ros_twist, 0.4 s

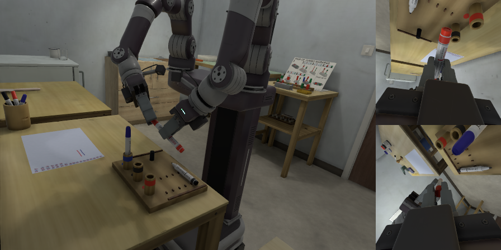R 431 141 931, 3 79 -62, -47 -53 -70, 13. L 414 199 908, 23 -60 -76, 95 30 6, 17. Base. Camera 786 668 1155, -65 -68 -35, -75 66 10

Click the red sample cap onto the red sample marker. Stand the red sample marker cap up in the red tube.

right_twist: {linear: {x: 0.002, y: 0.003, z: 0.002}, angular: {x: -0.04, y: -0.03, z: 0.02}}
right_gripper: {position: 0.000}
left_twist: {linear: {x: -0.004, y: 0.012, z: 0.013}, angular: {x: 0.00, y: 0.00, z: 0.00}}
left_gripper: {position: 0.028}
cmd_vel: {linear: {x: 0.000, y: 0.000}, angular: {z: 0.000}}
